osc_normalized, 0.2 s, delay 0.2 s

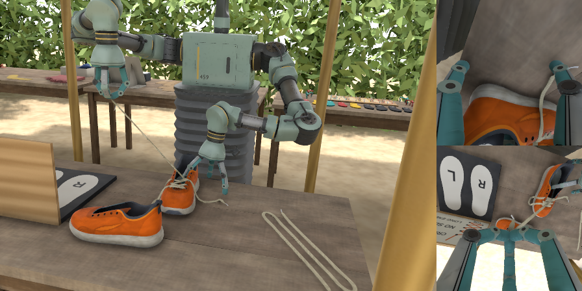R 559 -202 326, 0 0 -100, 26 96 0, 0, tips 0 -7 134, 6 4 135, -5 4 133. L 388 49 25, 10 -14 -98, 42 90 -9, 142, tips 0 82 147, 71 -41 147, -72 -42 146. Base. Camera 1478 313 535, -93 -19 -32, -22 97 5

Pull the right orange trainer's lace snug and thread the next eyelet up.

[0.000, 0.000, 0.000, 0.000, 0.000, 0.000, 1.00, 0.000, 0.000, 0.000, 0.000, 0.000, 0.000, 0.000, 0.000, 0.000, 0.000, 0.000, 0.000, 0.000, 0.000, 0.000, -1.00, 0.000, 0.000, 0.000, 0.000, 0.000, 0.000, 0.007, 0.006, 0.001, 0.000, 0.000, 0.000]
